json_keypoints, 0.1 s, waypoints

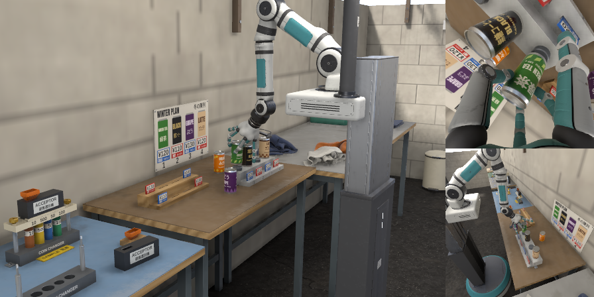R 525 -34 166, 62 -10 -78, 16 99 0, 50, tips 0 -30 146, 94 -30 143, 20 28 147, -20 28 146, -100 -32 140. Base. Camera -679 1888 656, 54 -81 -21, -83 -56 0
{"arm": {"points": [450.1, -21.7, 259.5, 518.7, -68.9, 166.2, 530.3, 0.5, 166.1], "thumb": [0.0, -30.4, 146.4], "index": [94.3, -30.4, 143.4], "middle": [20.2, 28.5, 146.7], "ring": [-19.6, 27.9, 145.9], "little": [-99.9, -32.3, 140.0]}, "base": [0.0, 0.0, 0.000]}

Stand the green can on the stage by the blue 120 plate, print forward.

{"arm": {"points": [450.0, -21.6, 257.0, 519.7, -60.6, 163.3, 528.4, -5.7, 163.4], "thumb": [0.0, -17.4, 141.4], "index": [94.2, -30.4, 143.5], "middle": [14.1, 16.6, 141.7], "ring": [-13.6, 18.7, 141.9], "little": [-99.7, -32.3, 140.5]}, "base": [0.2, -0.4, 0.000]}
